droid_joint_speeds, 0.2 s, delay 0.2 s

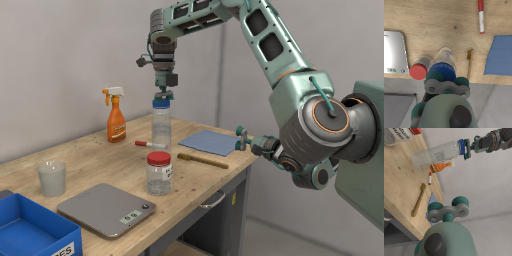R joints 72 -14 62 96 -75 66 -57, 465 243 1052, 83 56 -1, 0 2 100, 40. L joints 134 6 -41 76 -47 -54 -138, 583 458 1136, 0 -2 -100, 58 -81 2, 0. Torso joints 719. Camera -448 586 1412, 92 -20 -33, -20 -98 4

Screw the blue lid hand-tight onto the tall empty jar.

[0.01, 0.00, 0.00, 0.01, -0.03, 0.01, -0.02, 0.00, -0.25, 0.74, 0.34, -1.03, 0.05, -0.64, 0.01, 1.00, 0.000]
